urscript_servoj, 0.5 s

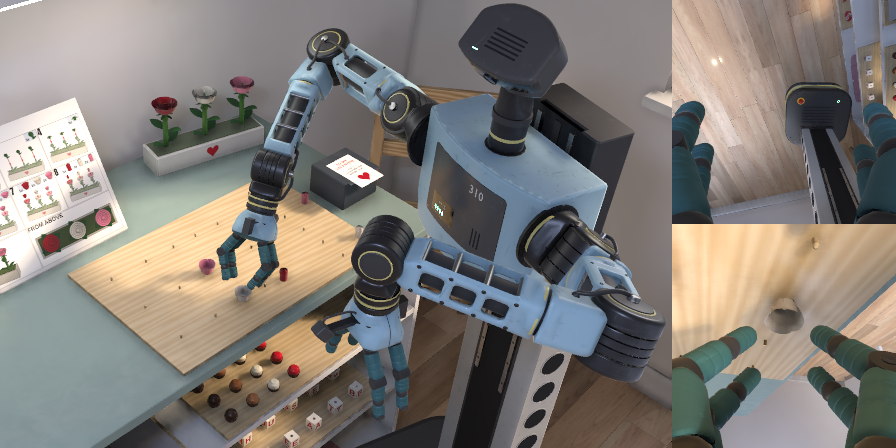R joints 35 92 -61 133 -112 40 99, 402 -267 871, 40 31 -86, -62 79 0, 39, tips 19 -28 131, 19 27 132, -19 27 132, -19 -27 131. L joints 125 53 -106 103 -67 98 -42, 447 234 1110, 0 0 -100, 0 -100 0, 112, tips 19 66 131, 19 -66 131, -19 -66 131, -19 66 131. Torso joints 690. Base. Camera 960 917 2012, -43 -67 -61, -87 49 8
servoj([0.6132, 1.6114, -1.0663, 2.3138, -1.9482, 0.6922, 1.7225]) # right
rq_move(167) # right
set_thumb([0.019, -0.028, 0.131]) # right
set_index([0.019, 0.027, 0.132]) # right
set_middle([-0.019, 0.027, 0.132]) # right
set_ring([-0.019, -0.027, 0.131]) # right
servoj([2.1833, 0.9318, -1.8472, 1.7954, -1.1726, 1.7102, -0.7296]) # left
rq_move(0) # left
set_thumb([0.019, 0.066, 0.131]) # left
set_index([0.019, -0.066, 0.131]) # left
set_middle([-0.019, -0.066, 0.131]) # left
set_ring([-0.019, 0.066, 0.131]) # left
set_torso([0.690])
set_base([0.000, 0.000, 0.0000])

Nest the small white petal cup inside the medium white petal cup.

servoj([0.5894, 1.5182, -1.0827, 2.2531, -2.0316, 0.6994, 1.7535]) # right
rq_move(168) # right
set_index([0.019, 0.028, 0.132]) # right
servoj([2.1838, 0.9326, -1.8470, 1.7966, -1.1725, 1.7103, -0.7290]) # left
set_base([0.000, 0.000, -0.0001])
